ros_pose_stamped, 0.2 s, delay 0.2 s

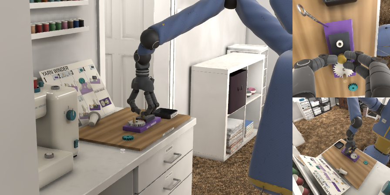R 773 23 850, 0 0 -100, -100 -4 0, 14, tips 0 -21 158, 15 17 159, -15 16 159. Camera -576 1587 1426, 63 -74 -23, -76 -65 0
pose: {position: {x: 0.7734, y: 0.0232, z: 0.8498}, orientation: {x: -0.721, y: 0.693, z: 0.000, w: 0.000}}
gripper: {position: 0.0143}
thumb: {thumb_x: 0.0000, thumb_y: -0.0206, thumb_z: 0.1583}
index: {index_x: 0.0152, index_y: 0.0168, index_z: 0.1594}
middle: {middle_x: -0.0152, middle_y: 0.0156, middle_z: 0.1586}

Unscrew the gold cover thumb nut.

pose: {position: {x: 0.7723, y: 0.0232, z: 0.8508}, orientation: {x: -0.944, y: 0.330, z: 0.000, w: 0.004}}
gripper: {position: 0.0004}
thumb: {thumb_x: 0.0000, thumb_y: -0.0124, thumb_z: 0.1548}
index: {index_x: 0.0152, index_y: 0.0114, index_z: 0.1568}
middle: {middle_x: -0.0152, middle_y: 0.0109, middle_z: 0.1565}
